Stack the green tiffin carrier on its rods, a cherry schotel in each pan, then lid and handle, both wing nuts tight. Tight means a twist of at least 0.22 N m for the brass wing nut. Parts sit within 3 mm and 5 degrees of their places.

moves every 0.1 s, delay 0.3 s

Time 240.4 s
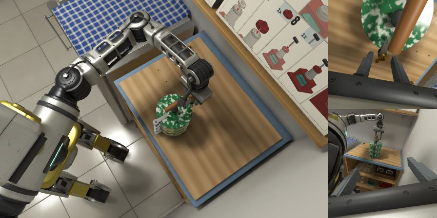C571 R414681210572514568568463437110e344732200 L528714335500600501429499571041e481675387

L500500500500443500500
L500500500500443500500
L500501500500444500500
L500500500500444499500
L500500500500444499500
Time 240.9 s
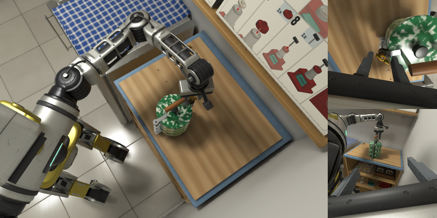C571 R414681210572514568568463437110e344732201 L528714335500600501403500475041e481675387

L500500500500444500500e499496500
L500500500500444500500
L500499500500443500500
L500500500500443500500
L500500500500444500500
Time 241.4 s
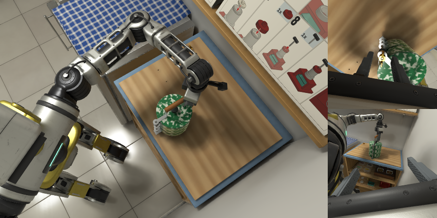C571 R414681211572515568568463437110e344732200 L528715335500600501472500404041e481675387

L500500500500444499500
L500500500500444500500
L500500500500444500500
L500500500500444500500e500495499
L500500500500444500500
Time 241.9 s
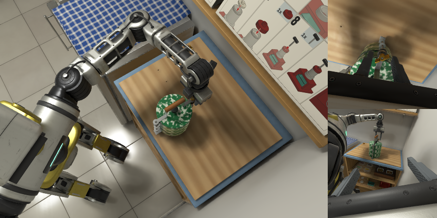C571 R414681210572514568568463437110e344732200 L528714335500600500568500427041e481675387

L500499500500443500500
L500500500500456500500
L500501500500478500500
hold
hold
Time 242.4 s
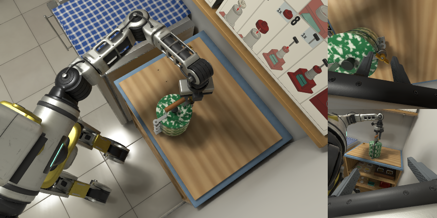C571 R413681210572514568568463437110e344733200 L528714335500600500598500522041e481674387

hold
L500500500500500500460
hold
hold
hold
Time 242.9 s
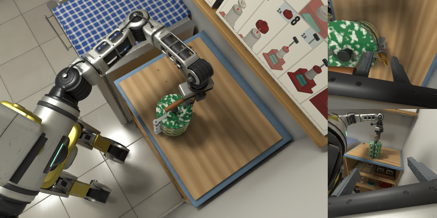C571 R414681210572514568568463437110e344733200 L528715335500600500591500540041e481674387

L500500500500513500500
L500500500500535500500
L500500500500550500500
L500500500500555500500
L500500500500556500500
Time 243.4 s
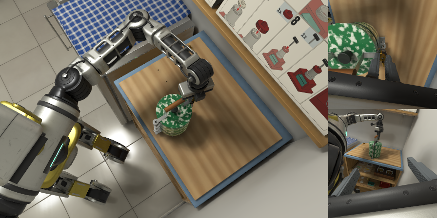C571 R414681210572514568568463437110e344733200 L528715335500600500596500528013e481674387

L500500500500557500500e500498500
L500500500500557500500
L500500500500557500500
L500500500500556500500
L500500499500556500500
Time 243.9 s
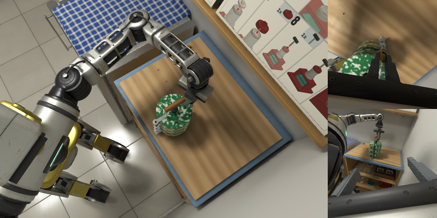C571 R414681210572514568568463437110e344733200 L528715335500600500574500432013e481675387

L500500499500557500500
L500500499500557500500
L500500499500556500500e500496499
L500500499500556500500
L500500499500557500500
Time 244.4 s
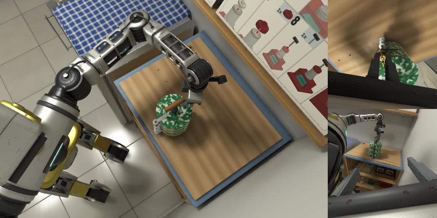C571 R414681211572514568568463437110e344732200 L528715335500600500479500402013e481676387

L500500500500557501500
L500500500500556501500
L500500499500556500500
L500500499500557500500
L500500499500557500500
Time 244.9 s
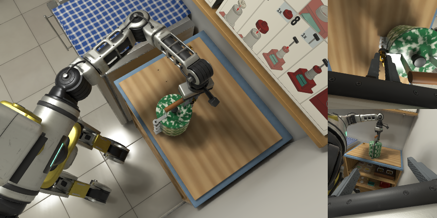C571 R414681210572515568568463437110e344733200 L528715335500600500405500468013e481675387

L500500499500556500500e500499500
L499500500500556501500
L499500500500557501500
L499500500500557501500
L499500500500556501500
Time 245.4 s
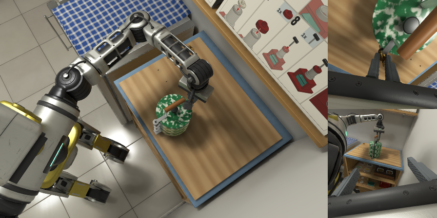C571 R414681210572514568568463437110e344733200 L529715335500600501424500565013e481676387

L499500500500556500500e500499500
L499500500500557500500
L499500500500557501500
L499500500501544501500
L499500500501522500500
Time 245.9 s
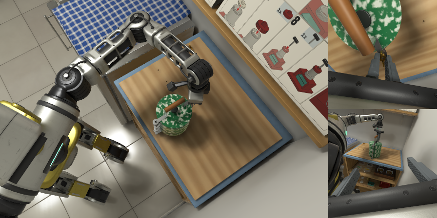C571 R414681210572514568568463437110e344732200 L529715335501600500518500598013e481676387

L499500500500506500500
hold
hold
L499499500500499500528
hold
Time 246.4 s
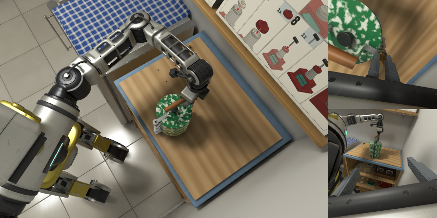C571 R414681210572514568568463437110e344732201 L528715335500600500564499577013e481676387

hold
hold
L501501501500487500500
L501500501500466500500
L500500500500450500500e499496500
L500500499500444500500
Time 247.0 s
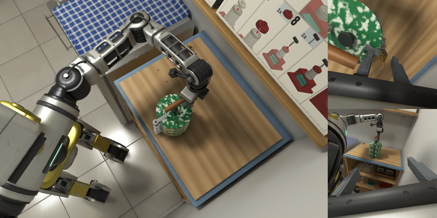C571 R414681210572514568568463437110e344732201 L528715335500600500564499577041e481676387

L500500500500443500500
L500500500500444500500
L500500500500444500500
L500500500500444500500
L500500500500444500500
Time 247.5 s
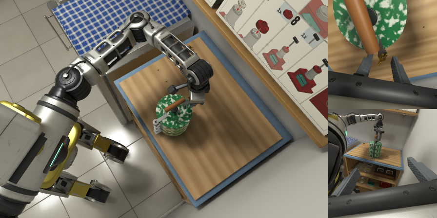C571 R414681210572514568568463437110e344732200 L528715335500600501484499599041e481676387

L500500500500444499500e499498501
L500500500500444499500
L500500500500443500500
L500501500500443500500
L500500500500444499500
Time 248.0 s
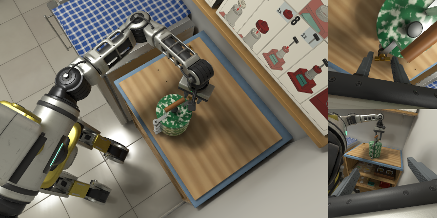C571 R414681210572514568568463437110e344732200 L528715335500600501407500537041e481676387

L499500500500444499500e498496501
L500500500500444500500
L500499500500444500500
L500500500500443500500
L500500500500443499500
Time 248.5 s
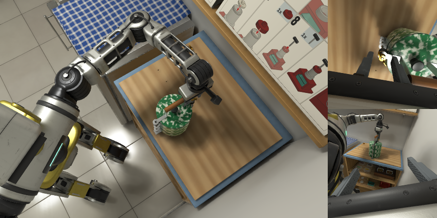C571 R414681211572514568568463437110e344732200 L528715335500600501421501439041e481675387

L500500500500444499500
L500500500500444500500
L500500500500444500500
L500500500500444500500e500498500
L500500500500444500500
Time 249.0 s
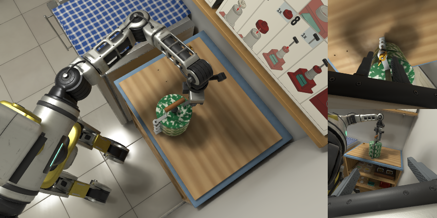C571 R414681210572514568568463437110e344732200 L528715335500600501523500403041e481675387

L500500500500443500500
L500500500500443500500
L500500500500444500500
L500500500500444500500e499496500
L500500500500456500500
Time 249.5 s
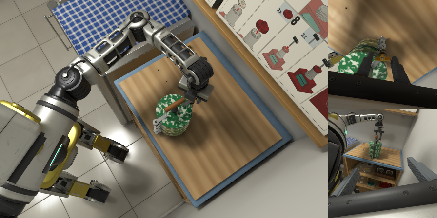C571 R414681210572514568568463437110e344732201 L528715335500600501592500461041e481675387

L500499500500478499500
L500500500
hold
hold
L500500500500500500460
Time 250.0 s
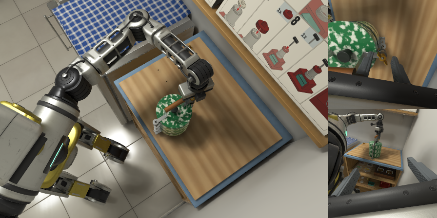C571 R414681210572515568568463437110e344733200 L528715335500600500592500540041e481674387

hold
hold
hold
hold
hold
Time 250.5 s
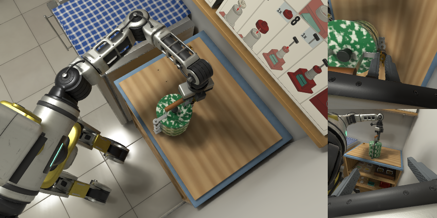C571 R414681210572514568568463437110e344733200 L528715335500600500592499540013e481674387

L499500499500513501500
L499500499500535501500
L499500499500551500500
L499500499500556500500
L499500499500557501500
L499500499500557501500
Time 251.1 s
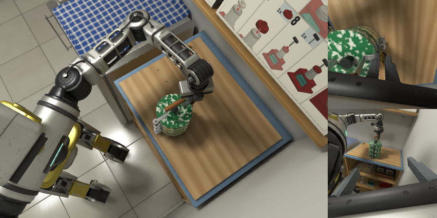C571 R414681211572514568568463437110e344733200 L529715335500600501600500509013e481674387

L499500499500557501500
L499500500500557500500e499499501
L499500500500557500500
L499500500500557501500
L499501500500557501500
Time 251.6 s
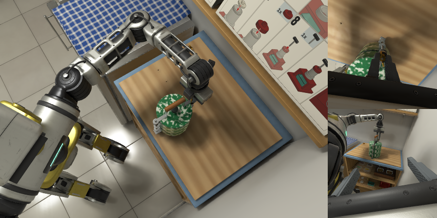C571 R414681210572514568568463437110e344733200 L529715335500600501559500419013e481675387

L499501500500557501500
L499501500500557500500e499497500
L499501500500557500500
L499501500500557500500
L499501500500556501500
